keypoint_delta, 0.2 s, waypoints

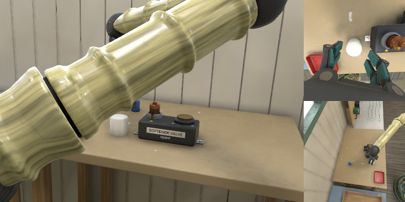R -89 279 989, 0 100 0, 81 0 -59, 73. Base. Camera 386, 1 26 96, 100 -4 0

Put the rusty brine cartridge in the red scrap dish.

R555452498529500525474499474 B500500500
